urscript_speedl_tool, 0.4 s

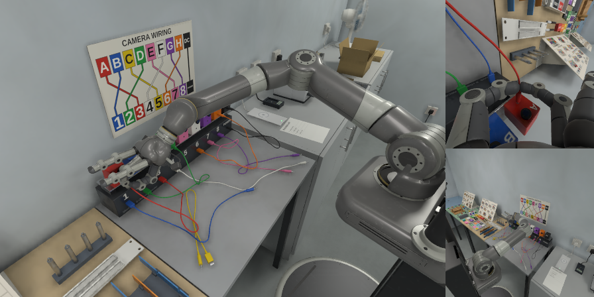R -274 565 557, -58 65 -50, -38 -75 -53, 0, tips 0 -13 159, 30 125 157, 0 9 162, -30 125 157. Base. Camera 1558, 0 60 80, 100 -1 0

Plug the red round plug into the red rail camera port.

speedl(in_tool([-0.010, 0.002, -0.003, 0.00, 0.00, 0.00]), a=5)
rq_move(255)
set_thumb([0.000, 0.006, -0.005])
set_index([0.000, -0.020, 0.017])
set_middle([0.000, -0.006, -0.007])
set_ring([0.000, -0.016, 0.014])
set_base([0.000, 0.000, 0.000])
